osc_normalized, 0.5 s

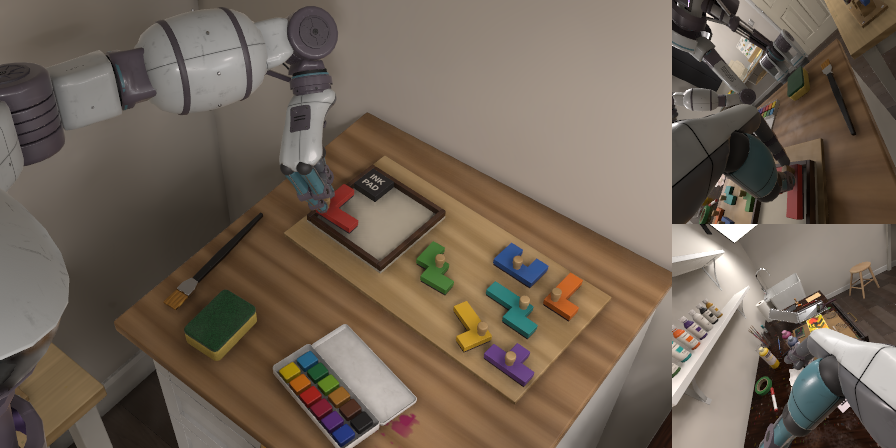R 503 -559 282, 85 -11 -52, -23 -96 -17, 119, tips 21 -14 152, 30 130 154, 6 130 155. L 700 252 68, 11 -33 -94, 89 45 -6, 2, tips 22 -41 153, 25 -71 155, 9 -56 78. Base. Camera -23 -399 1082, 51 44 -74, 65 -76 -1

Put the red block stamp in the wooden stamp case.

[0.000, 0.000, 0.000, 0.000, 0.000, 0.000, -1.00, 0.000, 0.000, 0.000, 0.000, 0.000, 0.000, 0.000, 0.000, 0.000, 0.007, 0.001, -0.029, 0.034, 0.011, -0.090, 1.00, 0.000, 0.000, 0.000, 0.000, 0.000, 0.000, 0.000, 0.000, 0.000, 0.000, 0.000, 0.000]
